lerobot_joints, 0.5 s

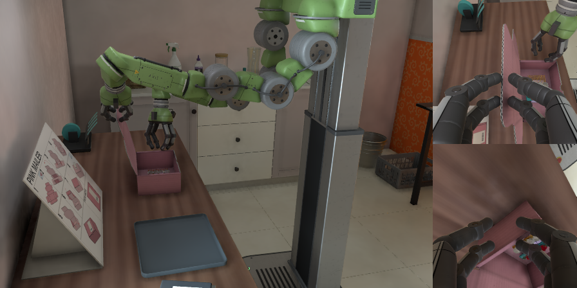R joints 0 -8 60 58 64 -133 -86, 529 -132 884, 7 26 -96, -77 63 11, 30, tips 18 -23 147, 18 23 146, -18 23 146, -18 -23 146. L joints 1 44 45 19 88 -129 56, 675 50 1075, 3 -64 -76, -100 0 -3, 7, tips 19 11 147, 18 -12 147, -18 -12 147, -18 12 147. Torso joints 713. Base. Camera 621 1380 1475, -19 -91 -36, -98 20 2
{"right_j1.pos": -0.1, "right_j2.pos": -8.3, "right_j3.pos": 59.9, "right_j4.pos": 58.4, "right_j5.pos": 64.3, "right_j6.pos": -132.8, "right_j7.pos": -85.9, "right_grip.pos": 24, "right_thumb_x.pos": 18.3, "right_thumb_y.pos": -23.2, "right_thumb_z.pos": 146.5, "right_index_x.pos": 18.4, "right_index_y.pos": 22.9, "right_index_z.pos": 146.1, "right_middle_x.pos": -18.4, "right_middle_y.pos": 22.8, "right_middle_z.pos": 146.5, "right_ring_x.pos": -18.4, "right_ring_y.pos": -22.8, "right_ring_z.pos": 146.2, "left_j1.pos": 1.3, "left_j2.pos": 43.9, "left_j3.pos": 44.7, "left_j4.pos": 19.3, "left_j5.pos": 87.8, "left_j6.pos": -129.2, "left_j7.pos": 55.8, "left_grip.pos": 6, "left_thumb_x.pos": 18.5, "left_thumb_y.pos": 11.3, "left_thumb_z.pos": 146.6, "left_index_x.pos": 18.4, "left_index_y.pos": -12.0, "left_index_z.pos": 146.9, "left_middle_x.pos": -18.4, "left_middle_y.pos": -12.1, "left_middle_z.pos": 146.7, "left_ring_x.pos": -18.4, "left_ring_y.pos": 11.9, "left_ring_z.pos": 146.9, "t1.pos": 712.7, "forward.pos": 0.0, "left.pos": 0.0, "turn_left.pos": 0.0}

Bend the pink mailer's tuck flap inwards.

{"right_j1.pos": -0.5, "right_j2.pos": -8.3, "right_j3.pos": 59.3, "right_j4.pos": 58.6, "right_j5.pos": 63.2, "right_j6.pos": -132.3, "right_j7.pos": -86.1, "right_grip.pos": 24, "right_thumb_x.pos": 18.3, "right_thumb_y.pos": -23.3, "right_thumb_z.pos": 146.5, "right_index_x.pos": 18.4, "right_index_y.pos": 23.2, "right_index_z.pos": 146.2, "right_middle_x.pos": -18.4, "right_middle_y.pos": 25.7, "right_middle_z.pos": 147.8, "right_ring_x.pos": -18.4, "right_ring_y.pos": -23.2, "right_ring_z.pos": 146.3, "left_j1.pos": 1.3, "left_j2.pos": 43.6, "left_j3.pos": 45.0, "left_j4.pos": 19.3, "left_j5.pos": 87.9, "left_j6.pos": -129.2, "left_j7.pos": 55.9, "left_grip.pos": 0, "left_thumb_x.pos": 18.5, "left_thumb_y.pos": 4.1, "left_thumb_z.pos": 144.7, "left_index_x.pos": 18.4, "left_index_y.pos": -2.5, "left_index_z.pos": 144.2, "left_middle_x.pos": -18.4, "left_middle_y.pos": -3.2, "left_middle_z.pos": 144.3, "left_ring_x.pos": -18.4, "left_ring_y.pos": 2.4, "left_ring_z.pos": 144.5, "t1.pos": 712.3, "forward.pos": 0.0, "left.pos": 0.0, "turn_left.pos": 0.0}
